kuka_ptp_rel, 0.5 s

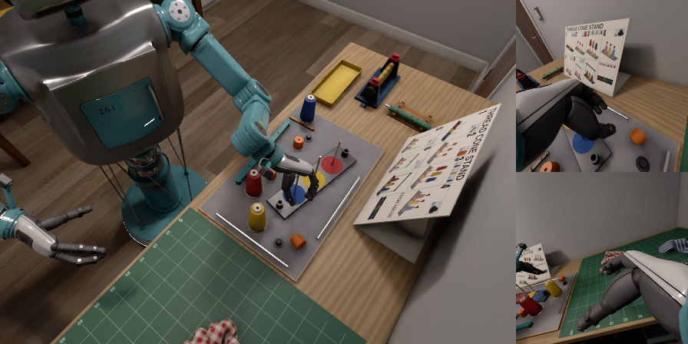R joints 5 64 2 132 75 -40 64, 448 -205 209, 10 86 -50, 99 -12 0, 96, tips 15 -12 123, 21 106 124, 4 106 125. L joints 58 21 -37 93 2 -106 108, 637 250 148, 47 -15 -87, -25 -97 4, 33, tips 15 -23 125, 21 -71 125, 4 -71 125. Torso joints 285. Base. Camera 878 -73 860, -44 33 -84, 59 81 1

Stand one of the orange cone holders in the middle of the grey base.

R: PTP_REL {A1 0.05, A2 -0.01, A3 -0.06, A4 -0.02, A5 -0.02, A6 -0.01, A7 0.01}
L: PTP_REL {A1 8.14, A2 -15.39, A3 -4.04, A4 -34.86, A5 -6.13, A6 9.56, A7 12.18}
L: GRIP(49.6)
L: SET_thumb({thumb_x -0.2, thumb_y 4.1, thumb_z 0.0})
L: SET_index({index_x 0.0, index_y -4.5, index_z 0.1})
L: SET_middle({middle_x 0.0, middle_y -4.9, middle_z 0.1})
